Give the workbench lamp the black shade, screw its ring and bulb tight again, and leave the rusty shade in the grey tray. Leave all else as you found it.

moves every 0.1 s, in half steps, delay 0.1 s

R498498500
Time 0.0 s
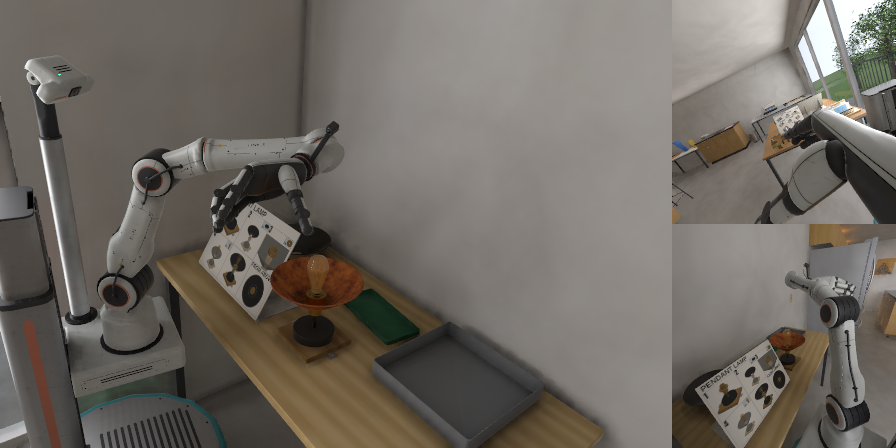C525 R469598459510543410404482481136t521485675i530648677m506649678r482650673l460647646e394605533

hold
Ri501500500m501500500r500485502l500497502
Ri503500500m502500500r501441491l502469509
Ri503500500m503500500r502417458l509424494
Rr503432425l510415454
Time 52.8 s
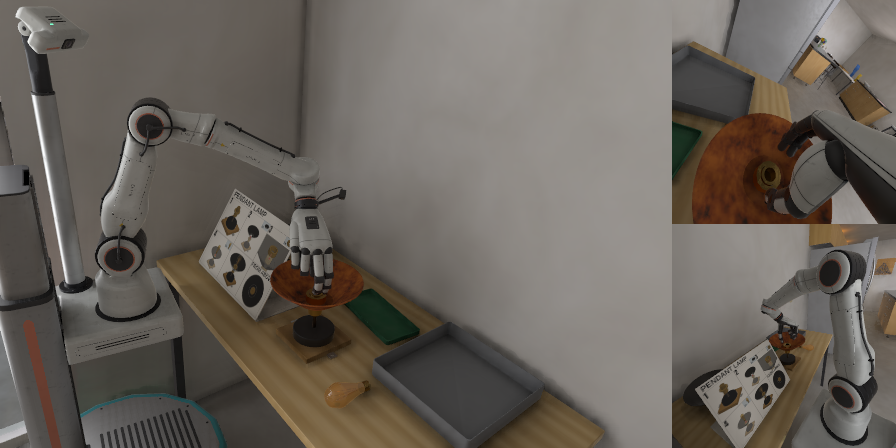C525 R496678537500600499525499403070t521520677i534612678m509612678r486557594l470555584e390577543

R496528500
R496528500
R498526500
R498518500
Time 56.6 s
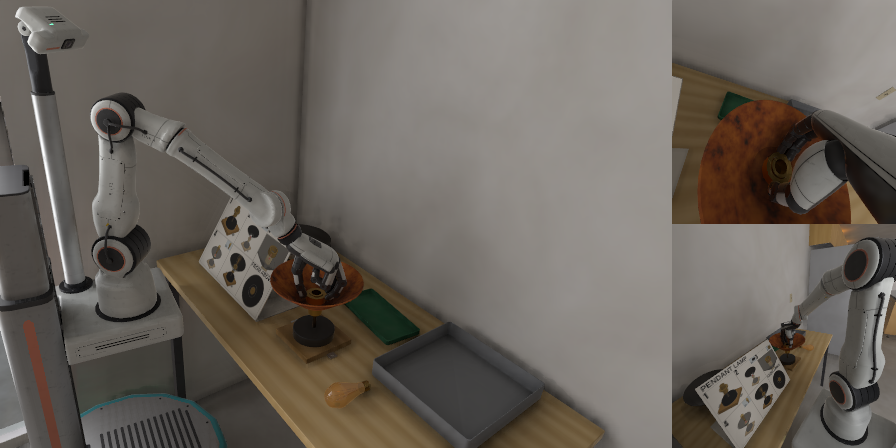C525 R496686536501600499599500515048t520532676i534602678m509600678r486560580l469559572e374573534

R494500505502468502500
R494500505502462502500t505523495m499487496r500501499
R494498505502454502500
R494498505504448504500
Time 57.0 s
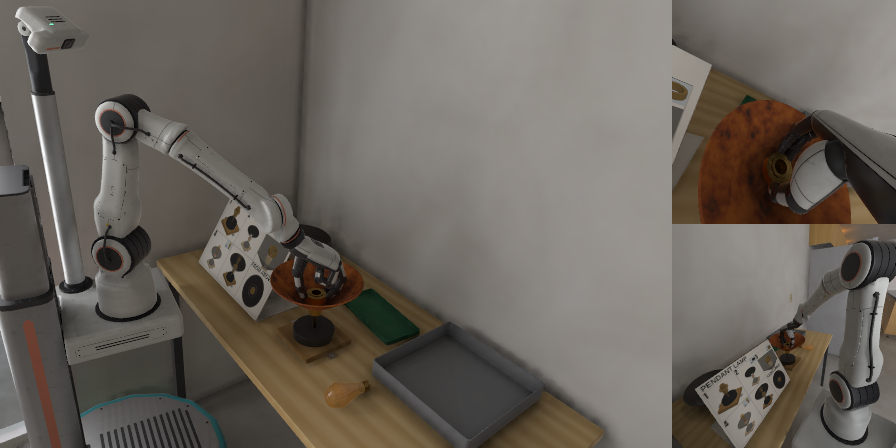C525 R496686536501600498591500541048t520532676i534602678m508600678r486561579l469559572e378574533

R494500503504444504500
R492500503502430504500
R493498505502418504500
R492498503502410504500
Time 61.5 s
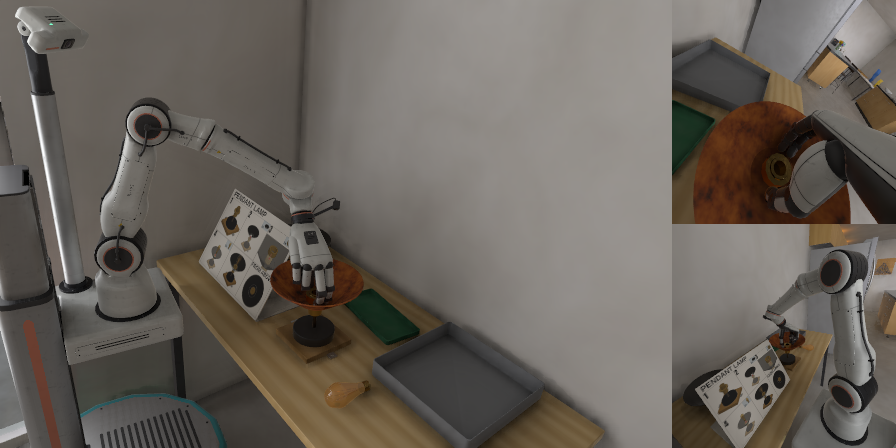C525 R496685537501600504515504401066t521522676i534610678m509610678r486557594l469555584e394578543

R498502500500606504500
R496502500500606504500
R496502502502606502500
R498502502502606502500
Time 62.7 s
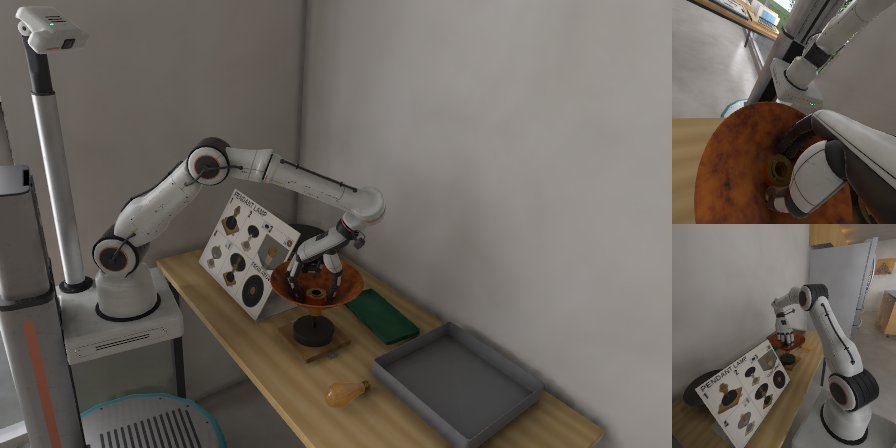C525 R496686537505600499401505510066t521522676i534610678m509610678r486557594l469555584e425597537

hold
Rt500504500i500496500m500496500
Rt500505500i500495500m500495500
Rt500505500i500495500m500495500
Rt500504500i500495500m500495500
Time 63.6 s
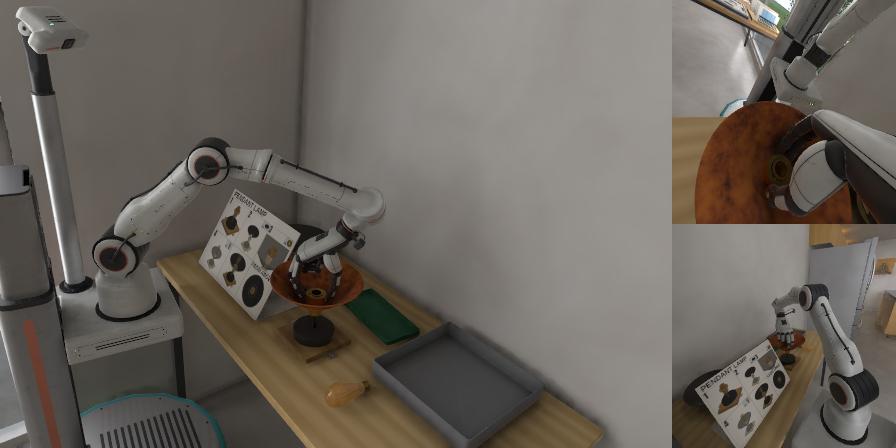C525 R496686537505600500401505510053t521525677i534599678m509599678r486557594l469555584e425597537

Rt500507499i500497499m500497499r500500499
Rt501517497i499493498m500494497r500500496l501501497
Rt502525495i498489497m500490496l501501496
Rt502525495i498488497m500489496r500500496
R498498500500494500500t502525495i498487497m499487496r500500496l501501496
R498498500500474500500r500500496
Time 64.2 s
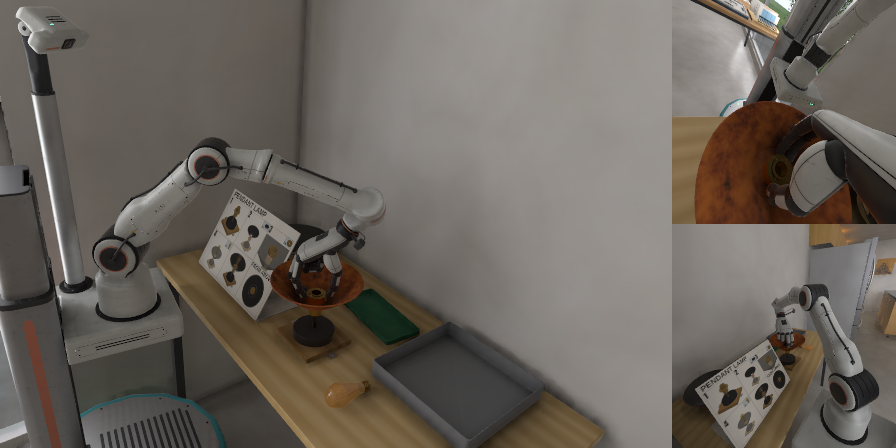C525 R496686537505600500401505510049t521528676i534599678m509599678r486557590l470556581e425597537

R498498498500450500500i499487497r499501496l501501497
R498498498500422500500t501525495r499501496l500501497
R498498498498404500500
R498498500498396500500r500501496l500501497
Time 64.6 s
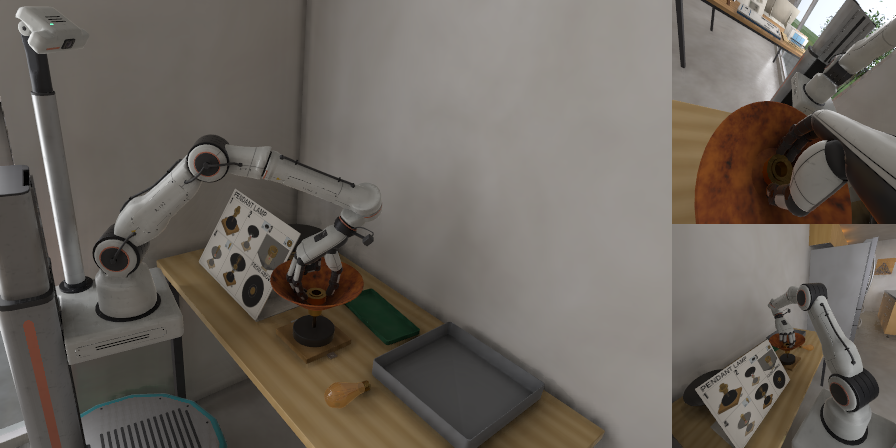C525 R496686537505600502403505475049t522528676i534598678m508599678r486558585l470558577e423595541

R498498500498398500500
R498498500500396500500r500502497l500501497
R498498500500396500500
R498498500498396498500
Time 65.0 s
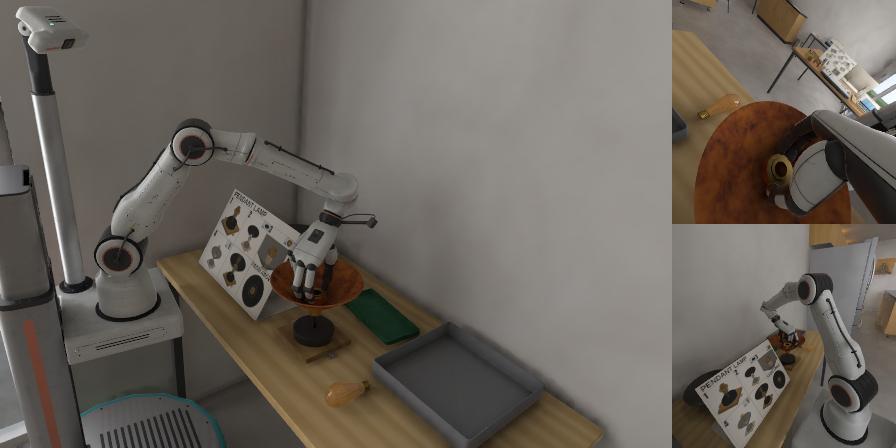C525 R496686537502600506458506409049t522528676i534598678m508598677r486559580l469559573e407584545

R496498502498396498500t500525495r499502499
R496498502500396498500
R496498502500398500500
R494498503500398498500
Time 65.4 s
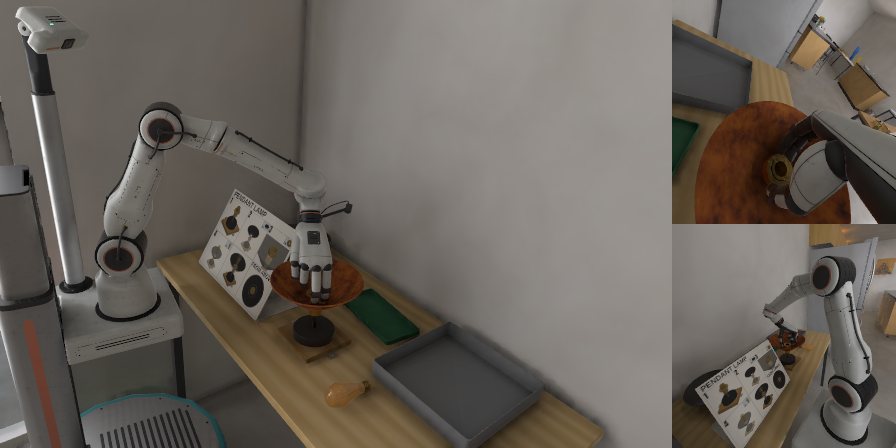C525 R496686537497600505534506406049t522528676i534599678m508599678r486561579l469560572e388576541

R494498503502402498500
R492498501502422498500
R492500501502440498500
R492500501502448500500
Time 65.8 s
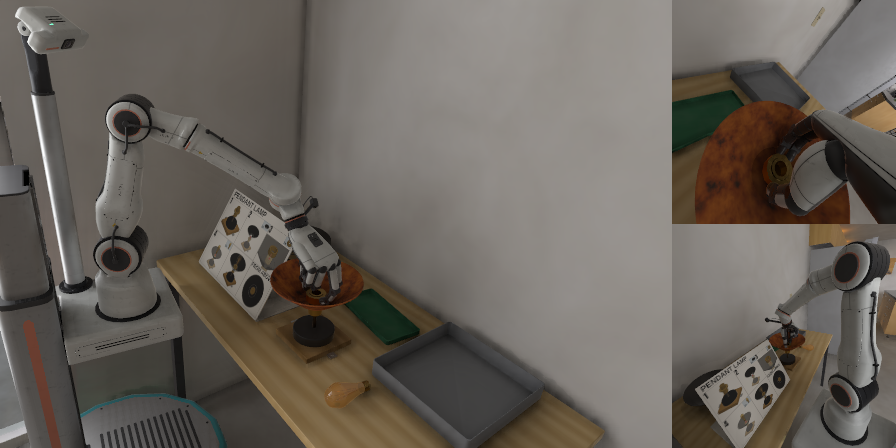C525 R496686537495600502585506447049t522529676i534600678m508600678r485561579l469560572e376574537

R492500501502452500500
R492500501502456500500
R492500501502462500500
R492500499502464500500t499522496i498485497m500486496
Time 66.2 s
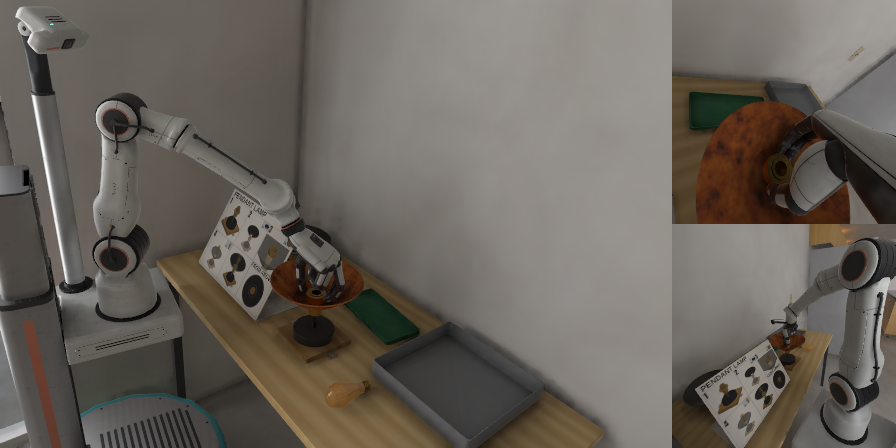C525 R496686537495600500598505480049t521530676i534600678m508600678r485561579l469560572e374573535

R492500499502464500500
R492500499502464502500
R494502499502464502500
R494502499502462502500
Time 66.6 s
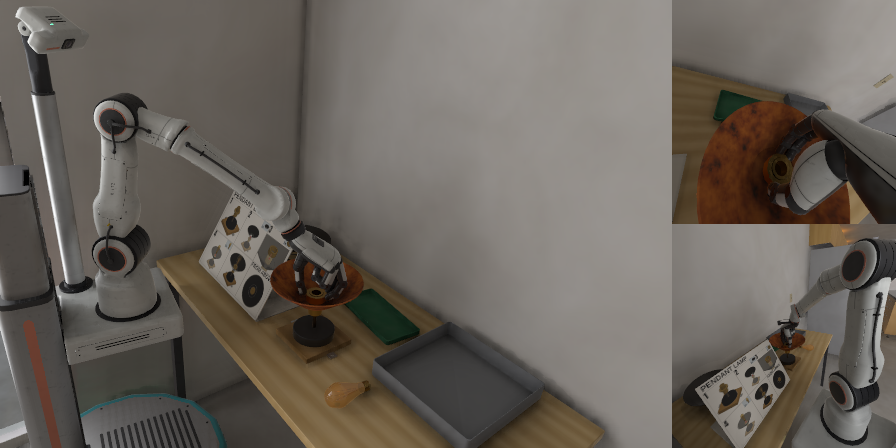C525 R496685537495600499600505508049t521530677i534600678m509601678r485561579l469560572e375573535

R494502499502462502500
R494502499502462502500
R494502499502462502500
R494500499502456500500t501522495m500485495
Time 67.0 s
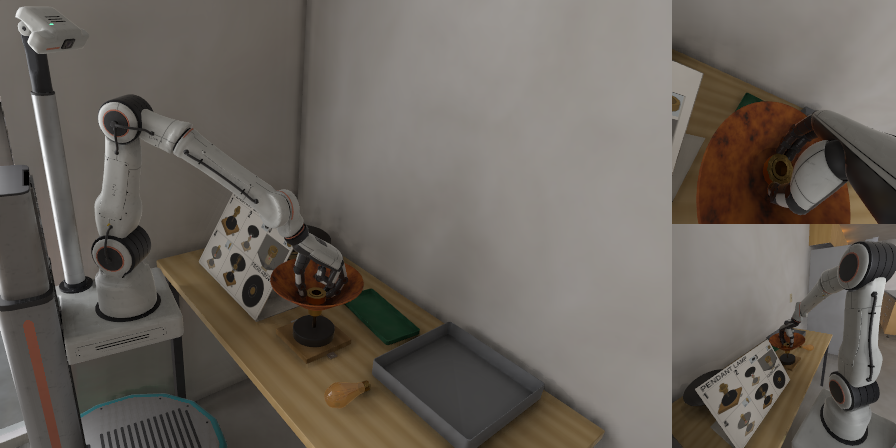C525 R496685537495600498593505536049t520530677i534600678m509600678r485561579l469560572e379574533

R494500499502446500500
R494500499502440502500
R494500499500436502500
R494500499500422502500t503523495
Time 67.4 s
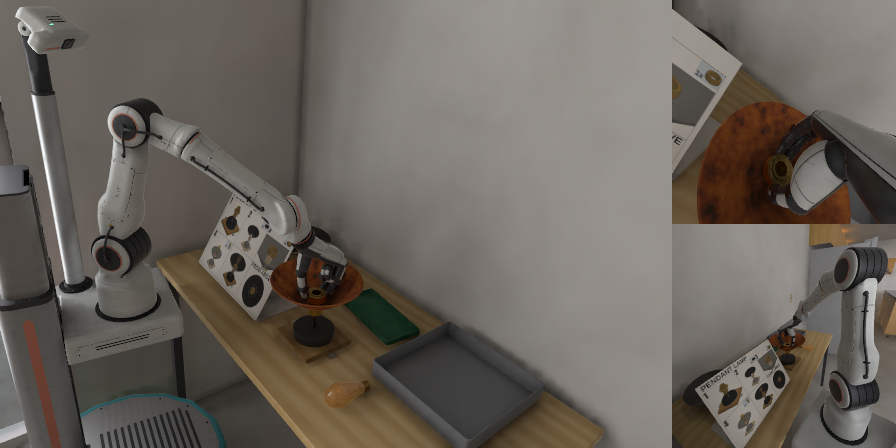C525 R496685537497600496571505571049t519530677i534599678m509601678r485561579l469560572e388576531

R494500499502412504500
R496500496502404504500
R496500496500402504500
R496500498500420504500
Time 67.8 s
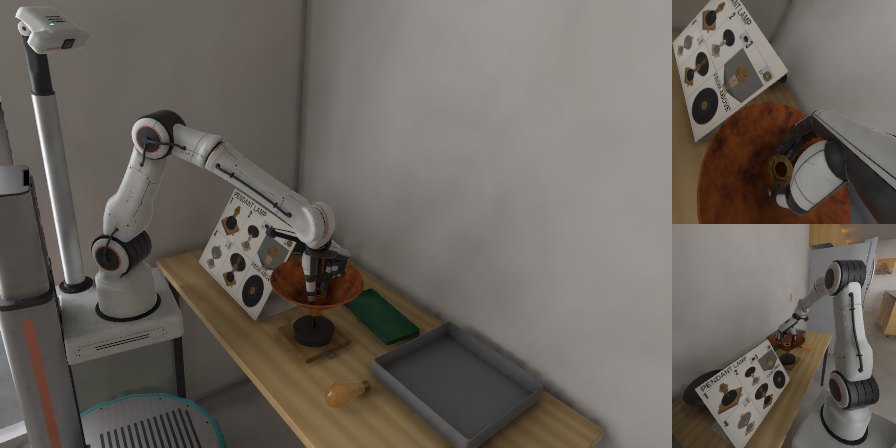C525 R496685537501600495510505599049t519529677i534599678m509600678r485561579l469560572e405583527

R496500498500444504500t504523495
R498500498500470504500
R498500498
hold
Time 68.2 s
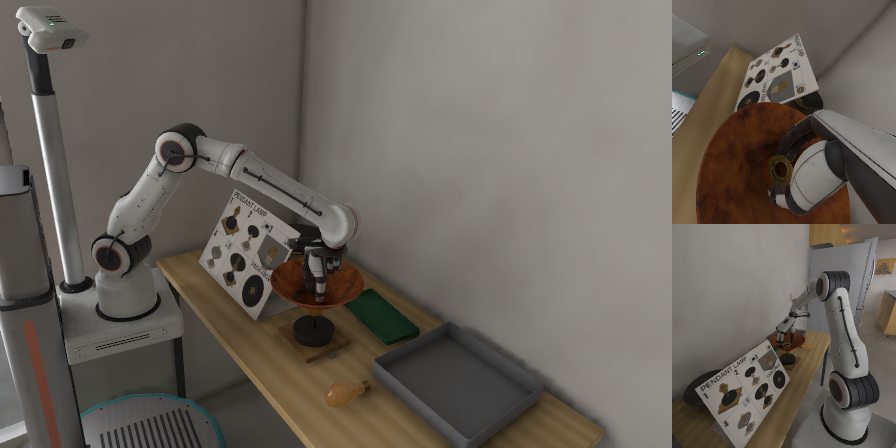C525 R496685537502600495475505597049t520529677i534598678m509600678r485561579l469560572e412587527

hold
Rt502514498i499493499m500493498
R496500498500498500500t500501500i500499500m500499500
Rt500499500i500501500m500501500
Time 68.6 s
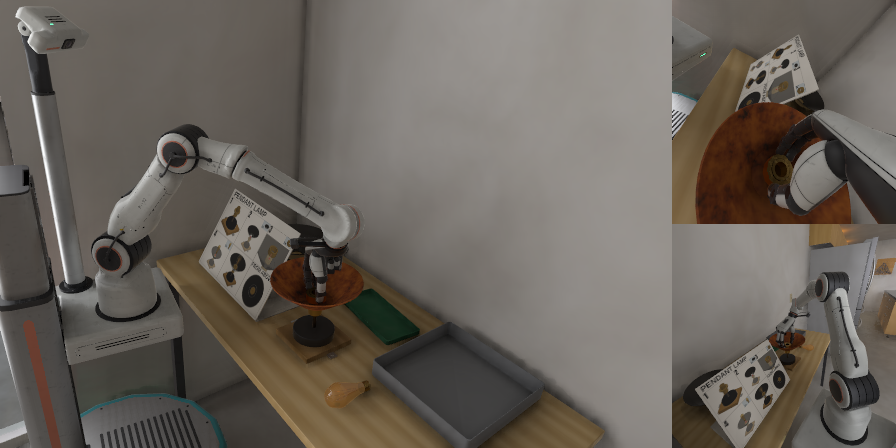C525 R496685537501600495474505597050t520528677i534599678m509600678r485561579l469560572e412587527

R496500498500502500500t500499500i500501500m500501500
R498500498500522500500t500498500i500502500m500502500
R498500498500546500500t500498500i500503500m500502500
R498498498500572500500t501493500i500511500m500509500r500499502l500499502
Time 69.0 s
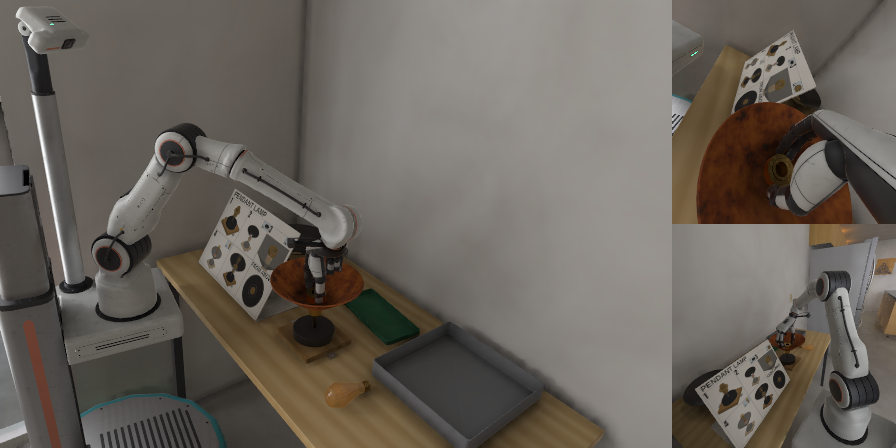C525 R496686537500600495490505599056t520526677i534602678m509604678r485561579l469560572e409585527

R500496500500592498500t501496500i500509500m500509499r500497509l501497508
R498496500500598496500t501498500r500499507l501498505
R498496500498594496500t501501500m500501500r500499504l502497505
R498496498500584496500i499500500r500500503l501498504
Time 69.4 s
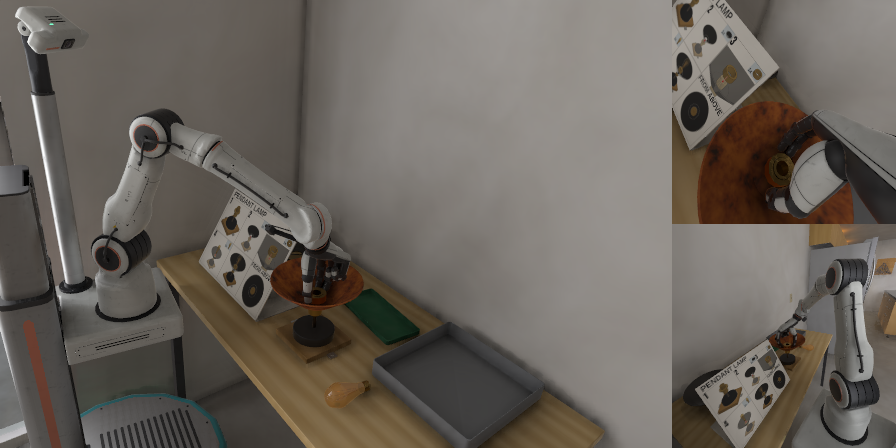C525 R496686537495600496557507582068t521522677i534611678m509612678r486559587l469556579e393578529

R498496500500570496500m500498500l501498504
R498496500498566496500r500500503
R500496502498560496500r500500503l500500502
R498496500498546496500r500500503
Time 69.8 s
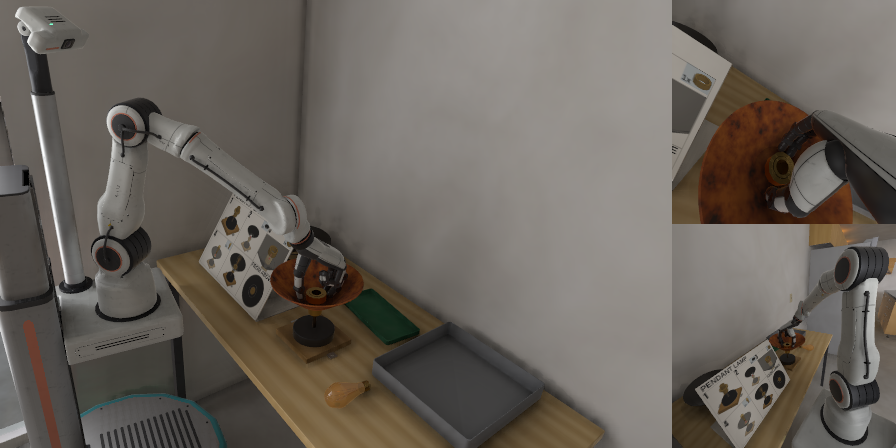C525 R496686537494600498589506544067t521522677i533611678m509610678r486558591l470554583e381574533

R498498500498540496500l500501502
R500498500498538498500r500499502
R500498500498538498500
R500496500498538498500
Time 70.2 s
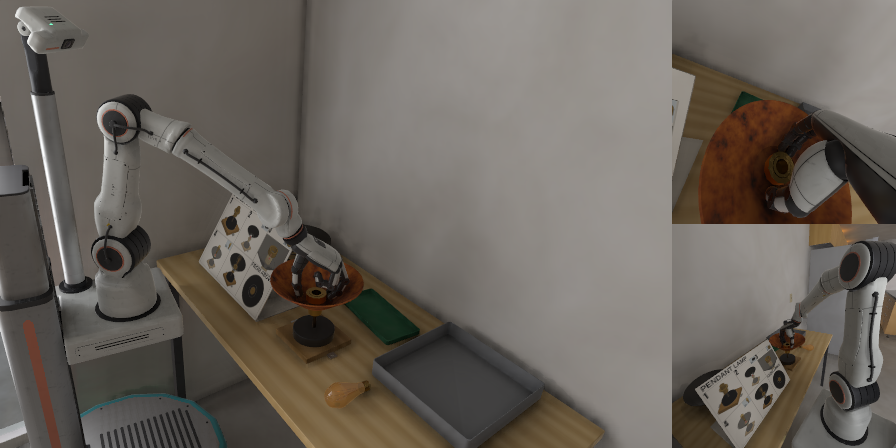C525 R496686537494600500599506515067t521522677i533611678m509610678r486557594l469555585e376573534

R498498500498538498500
R498498500498536500500
R498498500498536500500
R500498500498536498500
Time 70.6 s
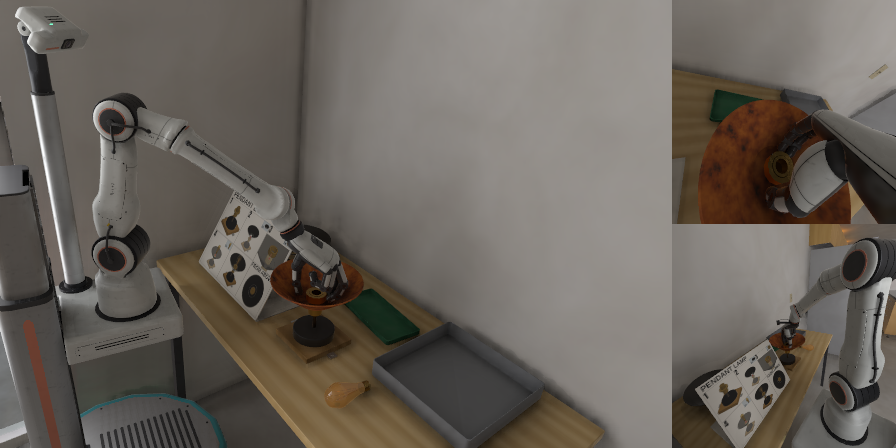C525 R496686537494600501599506487067t521522677i533611678m509610678r486557594l469555585e374573535

R500498502498536498500
R500498500498542500500
R500498498498550500500
R500498500498554500500
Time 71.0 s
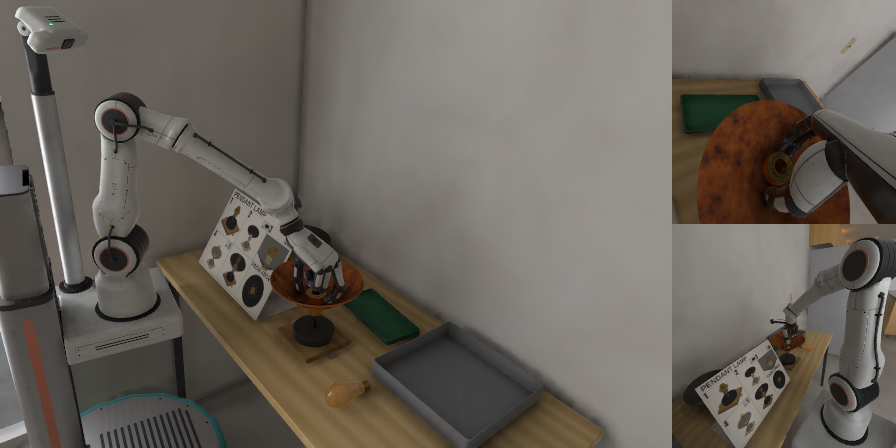C525 R496686537495600503590506456067t521522677i533611678m509610678r486557594l469555585e375573536

R500498500498558500500
R500500500498572500500
R498500500498590502500
R498500500498600502500
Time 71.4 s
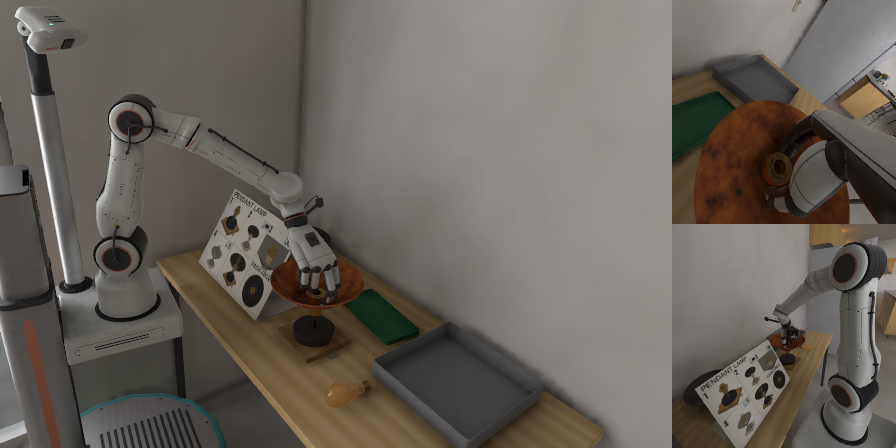C525 R496685537498600506553506415067t521522677i533611678m509610678r486557594l469555585e384575539

R500500500498602502500
R498500500498602502500
R498502502498604504500
R498502502500604504500
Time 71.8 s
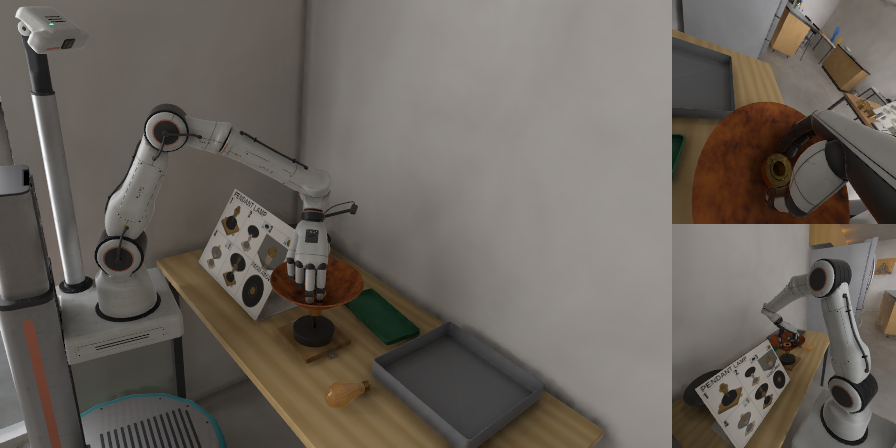C525 R496685537503600505477505403067t521522677i533611678m509610678r486557594l469555585e403582545

R498502500500602502500
R496502500500602502500
R496502502502602502500
R498500500502602502500
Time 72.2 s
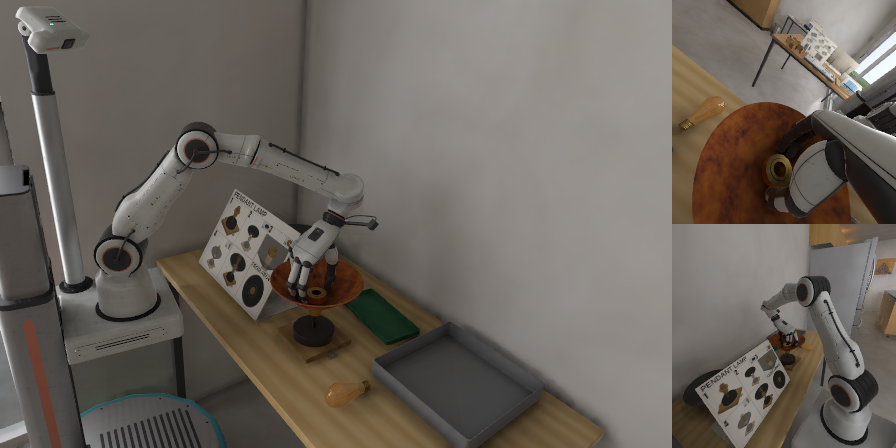C525 R496686537505600501415505447067t521522677i533611678m509610678r486557594l469555585e419592544

R498500500504600502500
R498500500504582502500
R498498500502556500500
R498498500502532500500
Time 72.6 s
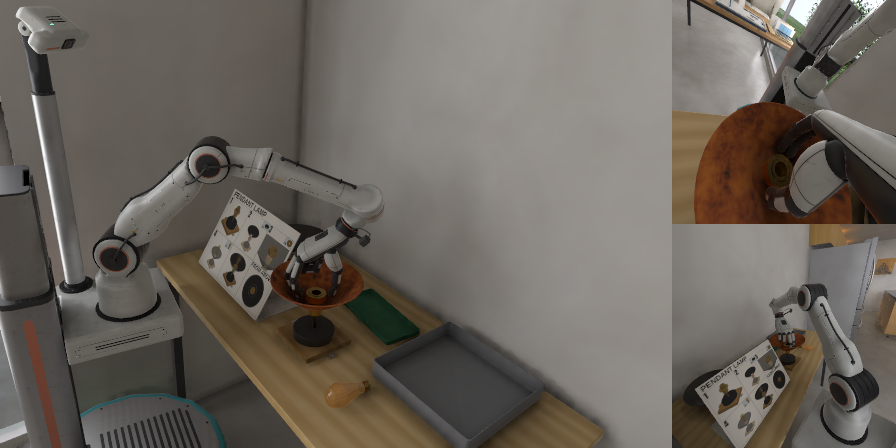C525 R496686537505600499400505505067t521522677i533611678m509610678r486557594l469555585e425597538

hold
hold
hold
Rt500502500i500497500m500498500
Rt500505500i500494500m500495500
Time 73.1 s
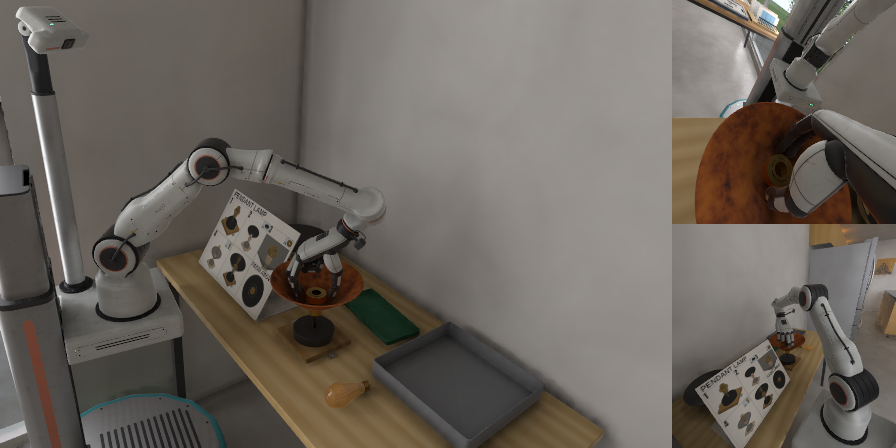C525 R496686537505600499401505510066t521523677i533610678m509610678r486557594l469555585e426597537

Rt500505500
Rt500505500i500494500m500495500
Rt500499500i500494500m500495500
Ri500494500m500495500
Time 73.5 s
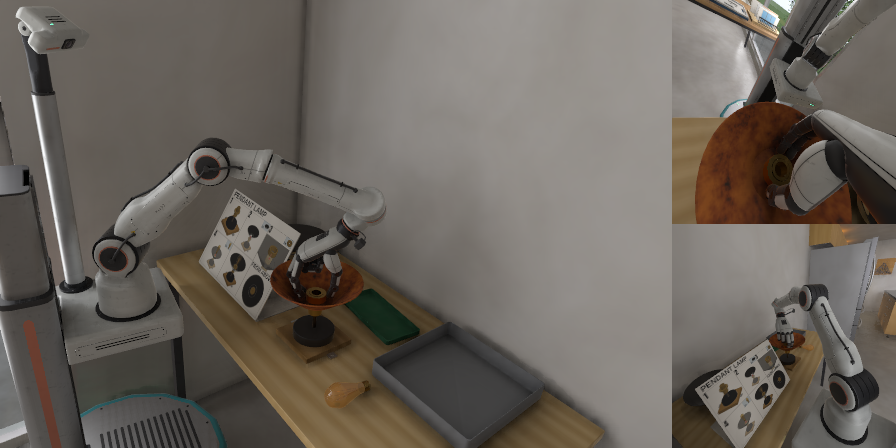C525 R496686537505600499401505510055t521526677i533602678m509603678r486557594l469555585e426597537

Ri500493499m500495500
R498498500i500499499m500495500
Rt500502500i500498500m499500500
Rt501510499i500494499m500497499r500500499l501500499
Rt501520497i499489498m500493497r500500496l501501496
Rt502526494i498485496m500488496
R498498500500498498500t502525495r500500496l501501496
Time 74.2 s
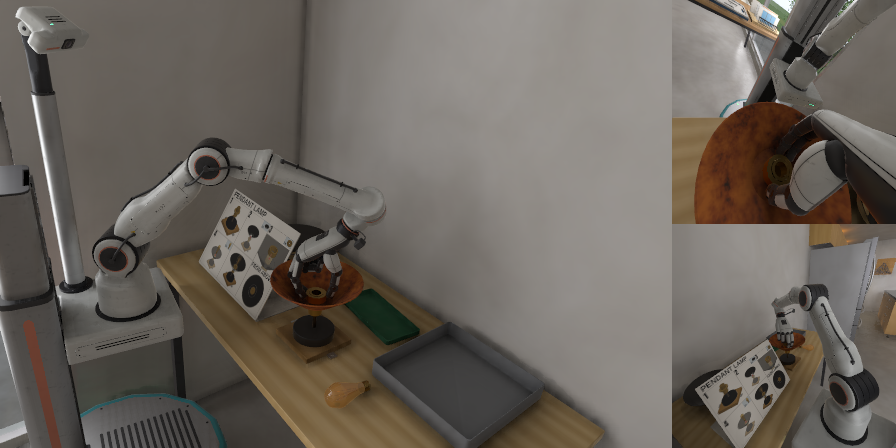C525 R496686537505600499401505510050t521528677i534599678m509599677r486557591l470556582e426597537

R498498500500480498500t502525495i498484497m499488497r500500496l501501496
R498496498500458500500r500501496
R498498498500432500500r500501496l500501497
R498498500500408500500t501526494r500501496l500501497
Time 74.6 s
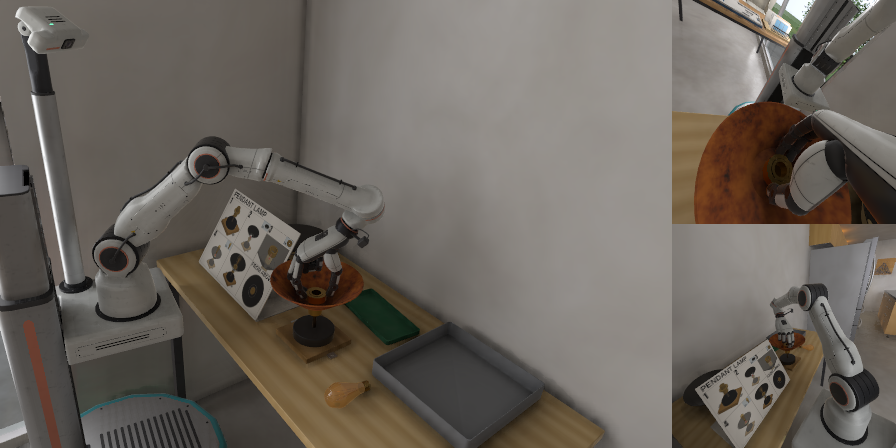C525 R496686537505600501401505488049t522528677i534598679m508598678r486558586l470557578e424596540

R498498500500398498500
R500498500500396498500m500489496r500501496l500501497
R498498500498396500500
R498498502498396500500
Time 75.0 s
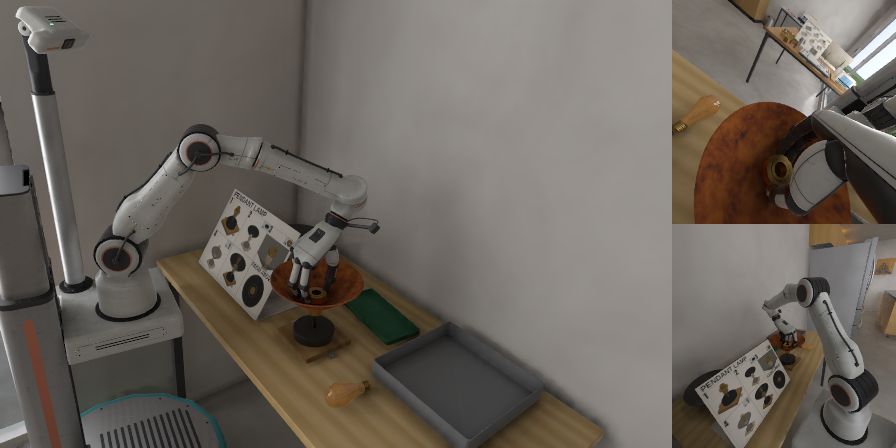C525 R496686536503600505436506423049t522528677i534598679m508598678r486559582l469559574e413587545

R498498502500396498500r499502498l500501499
R496498502502396498500
R496498502502396498500
R496498502500398498500
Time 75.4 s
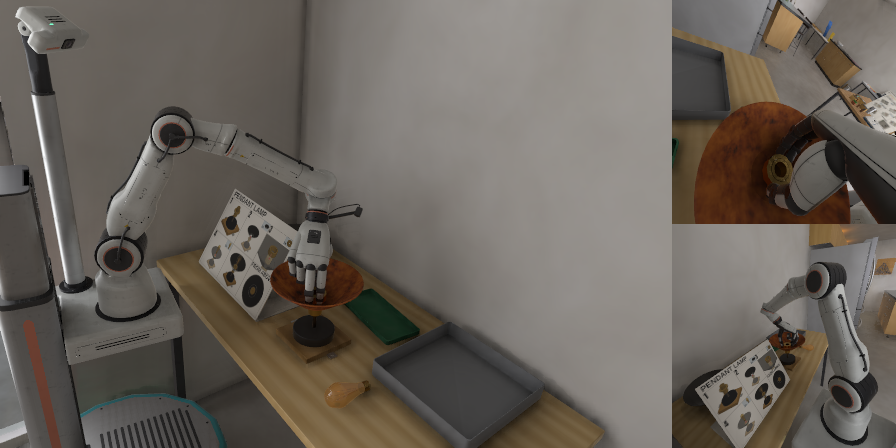C525 R496686536499600505510505401049t522528677i534599679m508598678r486560580l469560572e394578542

R494498503500398500500
R492498503502400500500
R492498503504416498500
R492498501504438498500
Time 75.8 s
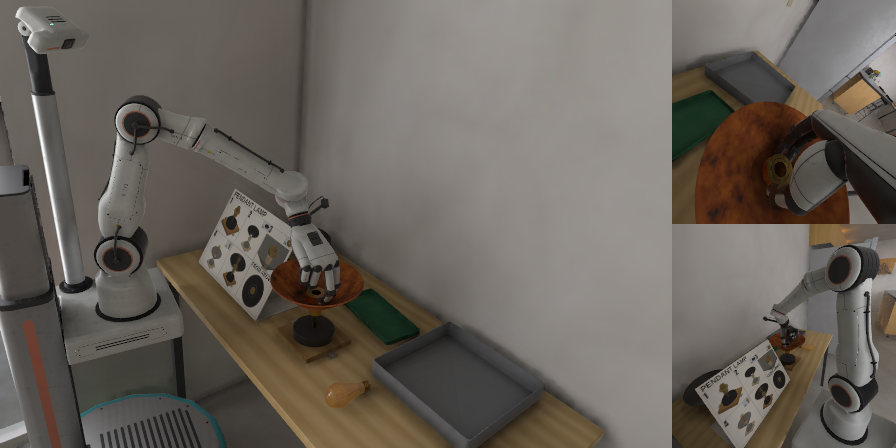C525 R497685537495600503576505435049t522529676i534599679m509599678r486560579l469560572e378574537

R492500501502446500500
R492500501502448502500
R490500501502454502500
R490500501502460502500t500524495i498483495r500501500
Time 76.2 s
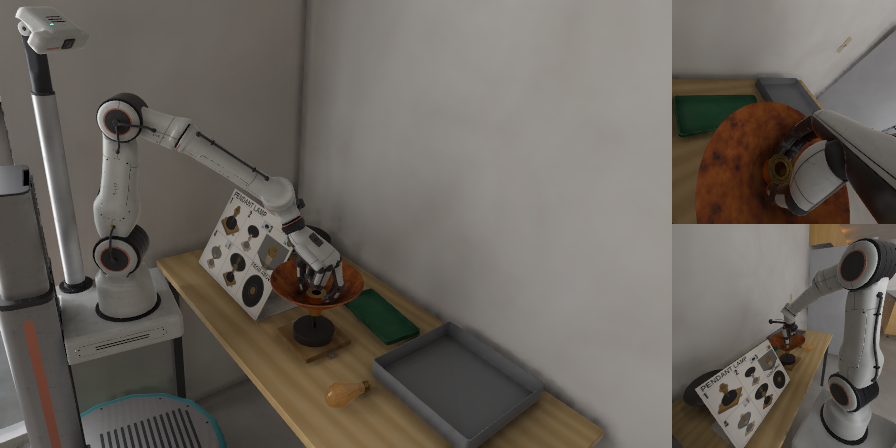C525 R497685537495600501596505471049t522529676i534599679m508599678r486560579l469560572e374573536

R492500501502464502500
R492500499502464502500
R492500499502464502500
R492500499502464502500
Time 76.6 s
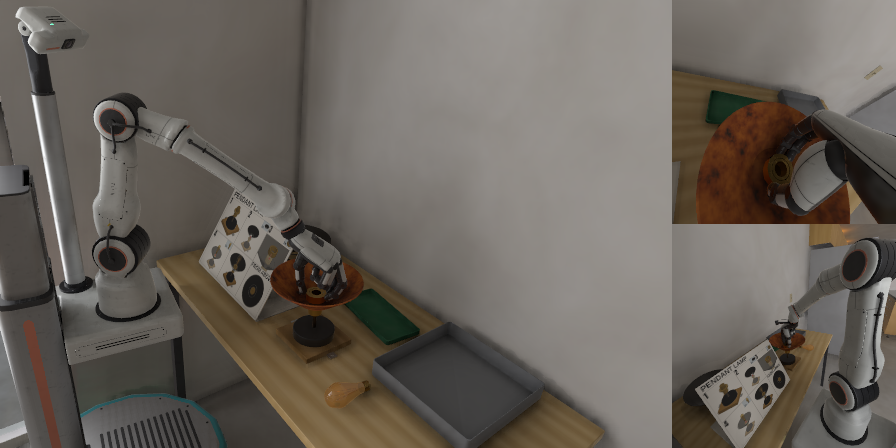C525 R497685537496600499600504499049t521530676i534600678m509599678r486561580l469560572e374573535

R492498499502462504500
R492498499502460504500
R492500499502460502500
R492498499502462502500
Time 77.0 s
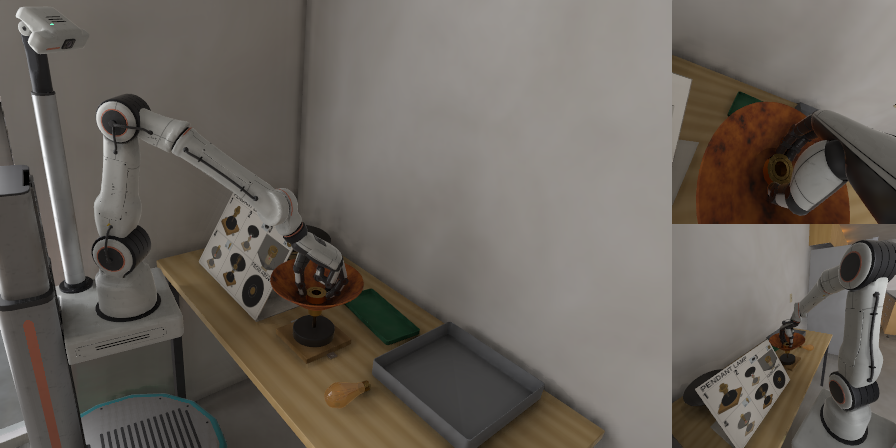C525 R497685537496600498596505528049t521530676i534600678m509600678r486561580l469560572e377574534

R494498499502458502500
R494498499502448504500
R494498499500442504500
R494498499500438502500t503523495i498482496
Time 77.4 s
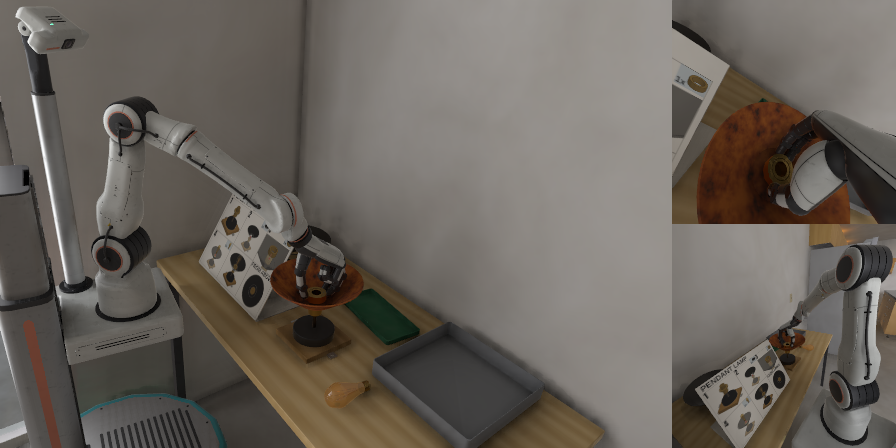C525 R496685537497600496580505560049t520530676i534600678m508600678r486561580l469560572e385575532

R494498497502426502500
R494498497500414504500
R494498497500404504500
R494498497500400504500
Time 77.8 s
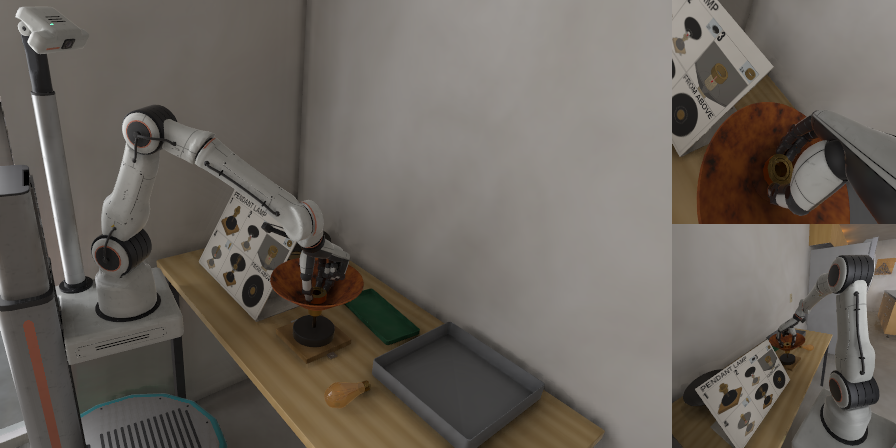C525 R496685537500600494533505594049t520529676i534599678m508600678r486561580l469560572e400580528

R496498496500416504500
R496498498498436504500
R496498498498464504500
Rt504524495
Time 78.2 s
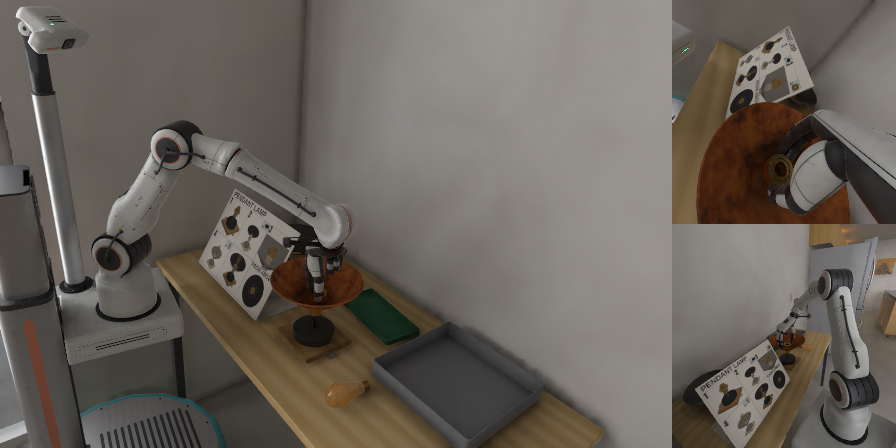C525 R496685537503600496477505597049t520529676i534599678m508599678r486561580l469560572e411586527

hold
R498498496498500502500
hold
Rt504522496i498485497m500489497
